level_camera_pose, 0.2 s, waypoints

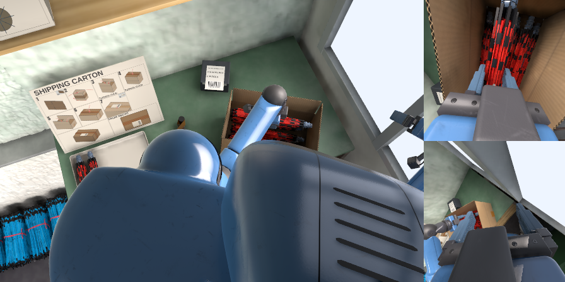R 565 969 437, -5 78 63, 88 33 -34, 94. L 224 1234 573, 14 98 11, -18 13 -98, 41. Base. Camera 1416, 0 93 37, 100 0 0
R641742359495578563588533466094 L556808393514598511482513402041 B500500500

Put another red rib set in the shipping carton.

L556820395513599506483508402031
